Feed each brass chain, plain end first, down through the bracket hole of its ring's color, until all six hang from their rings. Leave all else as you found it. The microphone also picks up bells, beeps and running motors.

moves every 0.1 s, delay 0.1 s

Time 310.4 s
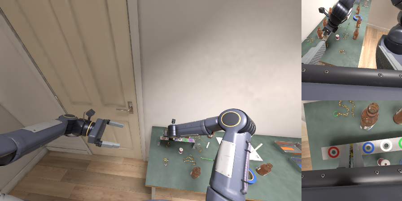C535 R540678378508587548599499484004e582573316 L465606328591540506510493401110e420541259

hold
hold
R500500499500500500520
hold
hold
hold
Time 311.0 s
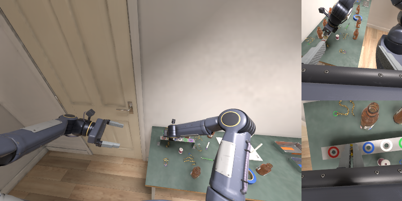C535 R540678378508588548599499484006e582573316 L465606328591540506510493401110e420541259

hold
hold
R501496501500502500500
R501489505501508500500
R501488515501515500508
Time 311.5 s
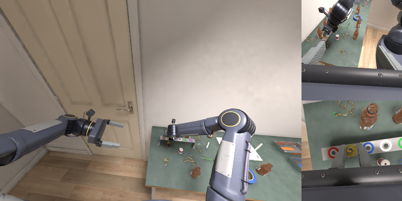C535 R541677379510587548598499480024e581572316 L465606328591540506510493401110e420541259

R502494528501522500500
R503504537501526499500
R504512540502529499500
R504518538502530499500
R504523534502529499500
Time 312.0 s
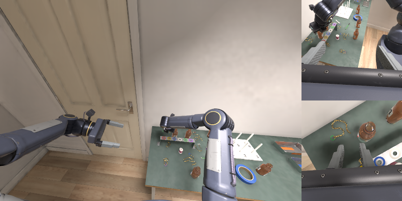C535 R542679397531586540579500439032e569584328 L465606328591540506510493401110e420541258

R503528531502526499500
R502534528502522498500
R501534521502515499500
R501530512
R502520505
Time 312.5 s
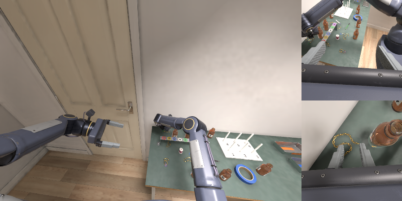C535 R543695409544585529555500417032e556605337 L465606328591540506510493401110e421541258

R501510501
hold
R500499500500500500500
hold
R500499499
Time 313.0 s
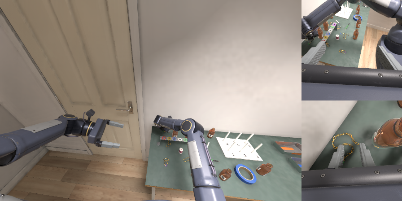C535 R543698410544585529555500417032e555607337 L465606328591540506510493401110e420541258

R500502499
R501508499
R501514499
R501517499
R500514500
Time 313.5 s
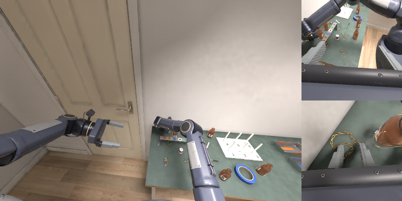C535 R543703410544585529555500417032e554610338 L465606328591540506510493401110e420541258

R500509500
R500505499
hold
hold
R501499499500500500468
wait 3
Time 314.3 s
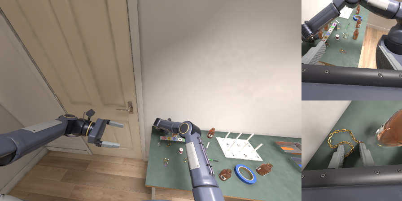C535 R543706410544585529555500417032e554613338 L465606328591540506510493401110e420541258

hold
hold
hold
hold
R500498499
R501491499
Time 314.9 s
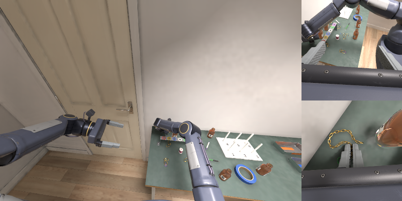C535 R543706410544585529555500417004e554612338 L465606328591540506510493401110e420541258

R501480498
R503466497500498500500
R505455495500496500500
R508447494500492499500
R510444493500489499500
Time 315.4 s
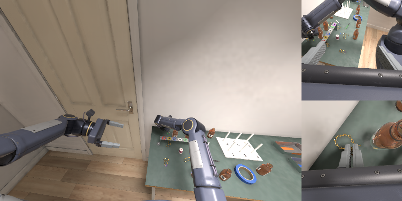C535 R544691408543585531559500419004e560598335 L465606328591540506510493401110e420541258

R510449493500488500500
R508454495500489500500
R504459496500490500500
R503463497500491499500
R502462498500491500500
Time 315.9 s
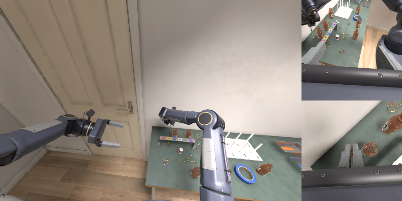C535 R548667406536584540574500432004e569581326 L465606328591540506510493401110e420541258

R501459499500490500500
R500453499500488500500
R500446500501487499500
R500444499501487500500e514481480
R500448499500487500500
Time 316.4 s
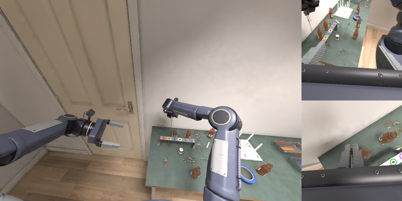C535 R548643406528584547586500449004e576569316 L465606328591540506510493401110e420541258

R501459499500490500500
R501470500501493500500
R500484499501496500500
R500493499
hold
